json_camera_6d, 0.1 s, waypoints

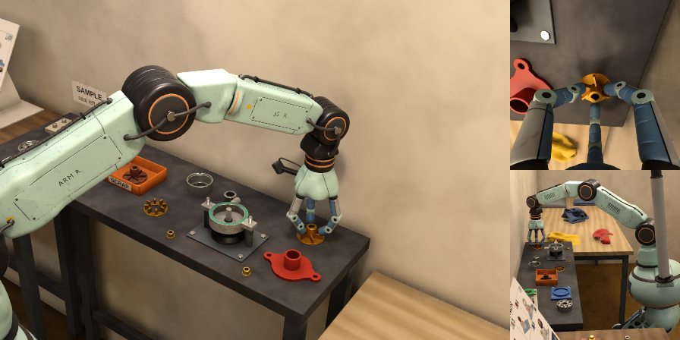R 120 118 1384, -6 85 52, 86 -23 46, 32, tips 0 -24 147, 20 12 146, -21 12 146. Base. Camera 855, 5 -85 -53
{"arm": {"position": [0.120, 0.118, 1.384], "rotation": [-0.512, -0.474, 0.717, 0.857, -0.228, 0.462], "gripper": 0.032, "thumb": [0.000, -0.024, 0.147], "index": [0.020, 0.012, 0.146], "middle": [-0.021, 0.012, 0.146]}, "base": [0.000, 0.000, 0.000]}

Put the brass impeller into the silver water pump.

{"arm": {"position": [0.120, 0.118, 1.383], "rotation": [-0.510, -0.474, 0.718, 0.858, -0.228, 0.460], "gripper": 0.027, "thumb": [0.000, -0.019, 0.147], "index": [0.016, 0.010, 0.146], "middle": [-0.018, 0.010, 0.146]}, "base": [0.000, 0.000, 0.000]}
